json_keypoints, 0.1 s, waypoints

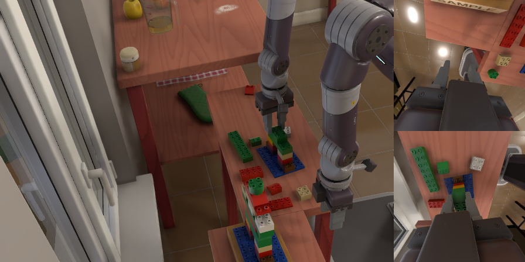R 386 -29 864, 0 0 -100, -99 -17 0, 30. L 340 297 842, 0 0 -100, 3 -100 0, 45. Base. Camera 656 958 1759, -3 -75 -65, -98 15 -12
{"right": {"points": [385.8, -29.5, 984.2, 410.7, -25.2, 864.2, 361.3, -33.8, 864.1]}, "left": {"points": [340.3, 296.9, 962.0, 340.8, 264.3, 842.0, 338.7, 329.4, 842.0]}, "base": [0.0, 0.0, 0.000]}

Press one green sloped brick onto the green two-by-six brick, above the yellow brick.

{"right": {"points": [385.9, -29.4, 976.3, 396.2, -27.6, 856.3, 375.3, -31.1, 856.3]}, "left": {"points": [340.2, 296.4, 961.8, 340.8, 264.3, 841.6, 339.4, 329.4, 841.9]}, "base": [-0.2, -0.2, 0.000]}
